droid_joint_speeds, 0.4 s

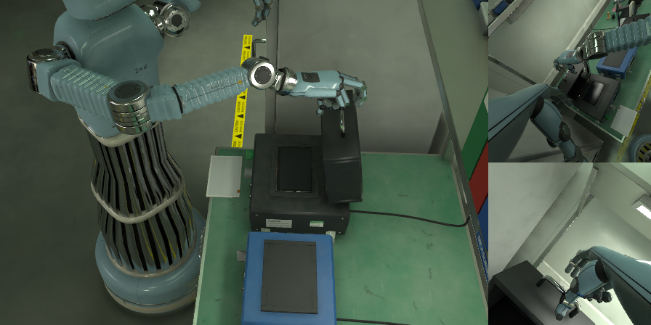R joints 105 16 -74 67 70 -34 33, 583 315 1167, 15 21 -97, 55 79 26, 78, tips 16 43 128, 26 137 128, 7 138 128, -10 63 72, -21 61 63. L joints 26 126 35 112 130 -108 63, 269 259 1332, -40 -15 -91, -85 -31 42, 108, tips 16 -23 126, 25 -155 127, 6 -155 127, -11 -156 122, -28 -156 103. Torso joints 412. Camera 1215 -524 2115, -51 43 -75, 66 75 -2

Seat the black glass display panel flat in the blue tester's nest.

[-0.08, 0.57, 0.06, 1.08, -0.50, -0.28, 0.72, 0.10, -0.002, -0.013, -0.004, 0.000, 0.000, 0.000, 0.000, 0.005, -0.002, 0.000, 0.000, 0.000, 0.000, 0.000, 0.000, 0.00, -0.01, -0.01, 0.01, -0.01, 0.01, 0.00, 0.00, 0.000, 0.000, 0.000, 0.000, 0.000, 0.000, 0.000, 0.000, 0.000, 0.000, 0.000, 0.000, 0.000, 0.000, 0.000, 0.003]
